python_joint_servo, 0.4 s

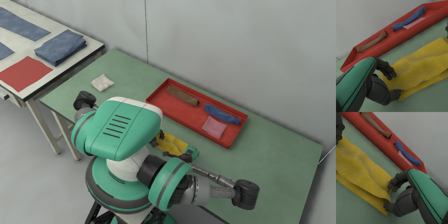R joints 75 57 -113 137 -2 -73 97, 379 -107 22, 23 2 -97, 96 15 23, 30, tips 15 24 125, 24 69 125, 6 70 125, -10 40 66, -22 39 59. L joints 67 58 -107 138 -5 -73 107, 370 94 21, 22 -17 -96, -98 -2 -22, 31, tips 15 -24 125, 24 -69 126, 6 -70 125, -10 -40 66, -22 -39 60. Torso joints 257. Base. Camera -324 -413 1274, 55 36 -76, 57 -82 3
right.servo_j([1.314, 0.988, -1.967, 2.400, -0.027, -1.274, 1.686])
right.gripper.move(0.030)
right.move_thumb(0.015, 0.024, 0.125)
right.move_index(0.024, 0.069, 0.125)
right.move_middle(0.006, 0.070, 0.125)
right.move_ring(-0.010, 0.040, 0.066)
right.move_little(-0.022, 0.039, 0.059)
left.servo_j([1.178, 1.004, -1.872, 2.409, -0.086, -1.275, 1.866])
left.gripper.move(0.031)
left.move_thumb(0.015, -0.024, 0.125)
left.move_index(0.024, -0.069, 0.126)
left.move_middle(0.006, -0.070, 0.125)
left.move_ring(-0.010, -0.040, 0.066)
left.move_little(-0.022, -0.039, 0.060)
torso.move(0.257)
base.move(0.000, 0.000, 0.000)

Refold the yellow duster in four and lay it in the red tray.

right.servo_j([1.361, 1.028, -1.941, 2.425, 0.071, -1.223, 1.625])
right.gripper.move(0.034)
right.move_thumb(0.015, 0.023, 0.125)
right.move_index(0.024, 0.071, 0.125)
right.move_middle(0.006, 0.072, 0.125)
right.move_little(-0.021, 0.039, 0.059)
left.servo_j([1.219, 1.039, -1.848, 2.438, 0.006, -1.238, 1.808])
left.gripper.move(0.038)
left.move_thumb(0.013, -0.018, 0.125)
left.move_index(0.024, -0.071, 0.126)
left.move_middle(0.006, -0.072, 0.125)
left.move_little(-0.021, -0.039, 0.059)
